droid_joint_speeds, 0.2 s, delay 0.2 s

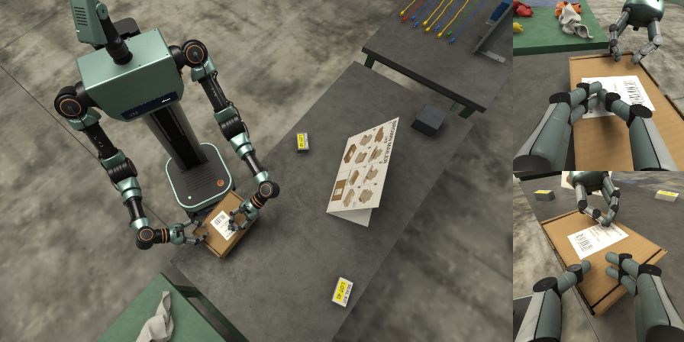R joints 27 -1 65 59 -82 7, 600 -33 900, 17 86 -49, 98 -18 1, 20, tips 0 -19 145, 12 18 147, -12 18 146. L joints 39 5 47 64 -82 -1, 641 84 902, 15 -86 -49, -99 -17 -1, 0, tips 0 6 145, 12 -3 146, -12 -4 145. Torso joints 751. Base. Camera 962 121 2093, -39 13 -91, 44 90 -6

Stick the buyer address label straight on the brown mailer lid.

[0.01, -0.01, -0.01, -0.01, 0.00, 0.01, 0.81, 0.000, 0.000, 0.000, 0.000, 0.000, 0.000, 0.000, 0.000, 0.000, -0.68, -0.09, 1.02, -0.09, -0.09, 0.35, 1.00, 0.000, 0.000, 0.000, 0.000, 0.000, 0.000, 0.000, 0.000, 0.000, 0.000, 0.000, 0.000, 0.00]
